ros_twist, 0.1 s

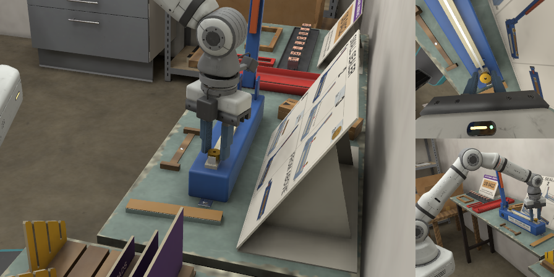R 621 -304 85, 0 1 -100, 76 -65 -1, 31. Base. Camera 506 -1198 592, 10 88 -47, 100 -9 4

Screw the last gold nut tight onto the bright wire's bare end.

twist: {linear: {x: -0.015, y: 0.000, z: 0.002}, angular: {x: 0.00, y: -0.02, z: 2.29}}
gripper: {position: 0.039}
cmd_vel: {linear: {x: 0.000, y: 0.000}, angular: {z: 0.00}}
